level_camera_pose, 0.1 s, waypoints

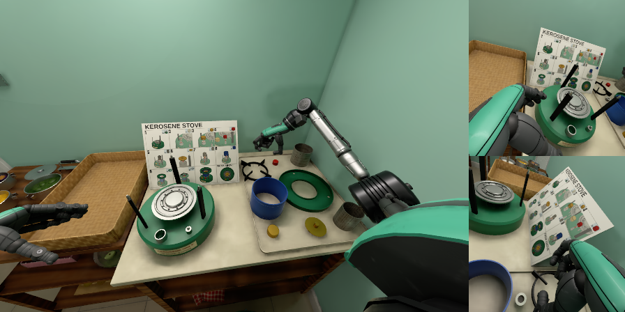R 143 383 514, -7 98 -21, -94 0 35, 29, tips 16 17 107, 16 77 107, 6 44 74, -10 40 66, -22 39 59. L -349 338 167, 79 59 18, 29 -10 -95, 96, tips 15 12 123, 21 -106 124, 4 -106 125, -13 -107 122, -28 -104 102. Base. Head -23 35. Camera 580, 2 61 79, 100 -2 0
R536596378493598479406500535029t500500500i500500500m500500500r500500500l500500500 L413584292579559518529490405096t500500500i500500500m500500500r500500500l500500500 B500500500 E500500

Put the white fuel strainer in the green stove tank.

R536608378499599489401500514029i499500500m500500499l500500499
